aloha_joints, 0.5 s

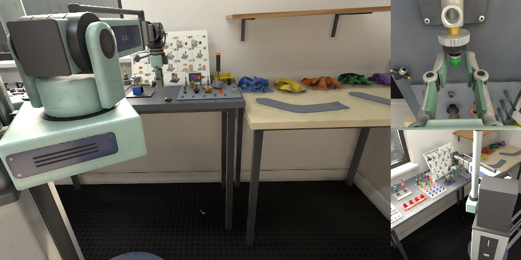R joints -55 90 59 59 0 -90 84, 383 474 901, 0 0 -100, 48 88 0, 25. Torso joints 639. Base. Camera 68 -543 1161, 39 81 -44, 89 -45 -5
[-0.960, 1.571, 0.059, 0.059, -0.002, -1.569, 1.464, 0.26, 0.639, 0.000, 0.000, 0.000]

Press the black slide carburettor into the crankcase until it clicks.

[-0.934, 1.607, 0.058, 0.058, -0.123, -1.702, 1.770, 0.57, 0.639, 0.000, 0.000, 0.000]
